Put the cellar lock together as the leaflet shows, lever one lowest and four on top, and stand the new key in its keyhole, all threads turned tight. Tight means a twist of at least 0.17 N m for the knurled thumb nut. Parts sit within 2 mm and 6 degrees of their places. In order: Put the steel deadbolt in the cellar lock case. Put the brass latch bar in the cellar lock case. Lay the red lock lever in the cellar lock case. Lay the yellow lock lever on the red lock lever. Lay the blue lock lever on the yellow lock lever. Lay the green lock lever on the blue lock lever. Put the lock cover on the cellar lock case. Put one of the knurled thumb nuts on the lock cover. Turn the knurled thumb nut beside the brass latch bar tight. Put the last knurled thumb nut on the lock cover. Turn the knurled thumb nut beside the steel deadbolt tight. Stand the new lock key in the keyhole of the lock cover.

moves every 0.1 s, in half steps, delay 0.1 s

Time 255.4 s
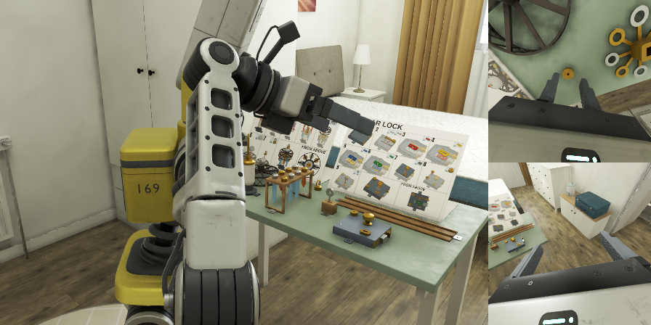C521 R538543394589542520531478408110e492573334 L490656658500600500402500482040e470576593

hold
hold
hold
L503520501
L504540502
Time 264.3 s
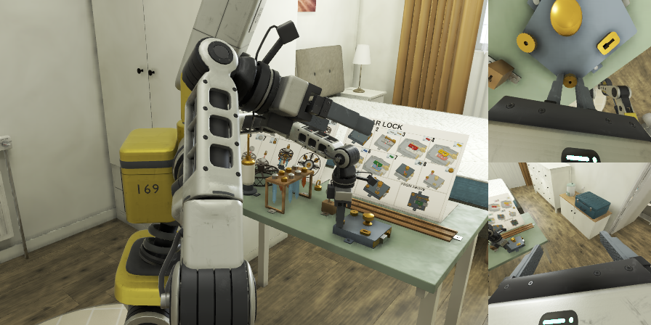C521 R538543394589542520531478408110e492573334 L573657530499600501471500404024e521586576

L506502494499618498500e505494497
L504502495497618499500e503498498
L504502495497620499500
L504502495497620499500
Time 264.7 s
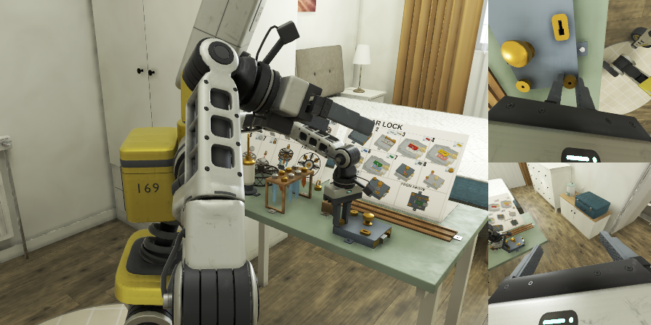C521 R538543394589542520531478408110e492573334 L574657530500600501407500463024e522584576

L504502495497618499500
L504502495498618501500
L504502495498618501500e507492496
L504502495497618499500
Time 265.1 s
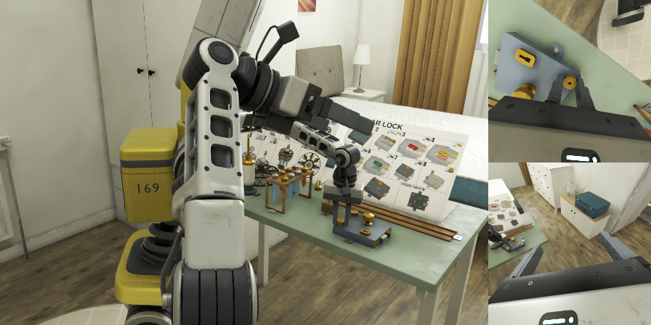C521 R538543394589542520531478408110e492573334 L574657530500600500413500549024e522584576

L504502495499620498500
L501502494499620498500
L501502494498618501500
L501502494498610501510e507494496
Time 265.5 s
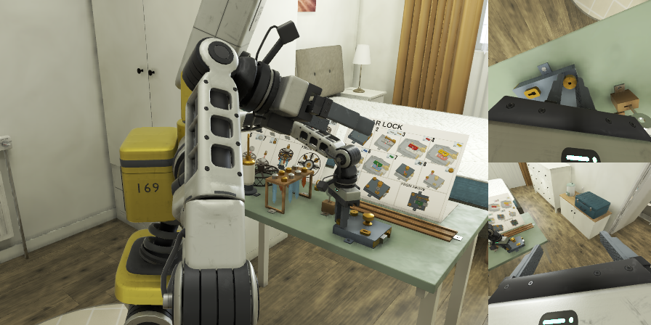C521 R538543394589542520531478408110e492573334 L574657530500600500485500599024e523583576

L502502496499570498500
hold
L500500500
L500500500500492500500
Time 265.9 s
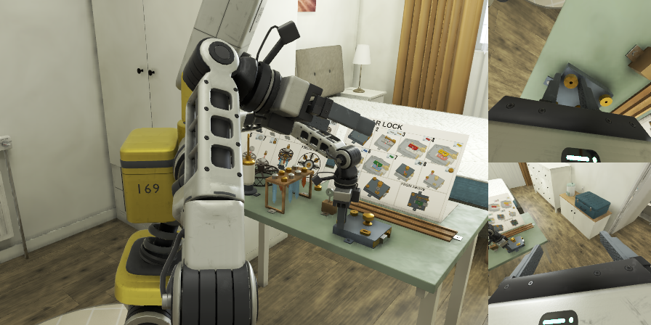C521 R538543394589542520531478408110e492573334 L575657529500600500537500593034e523582576

L498498501500450500500
L498496501498406501500
L498498501498386501500
L500500500500384500500
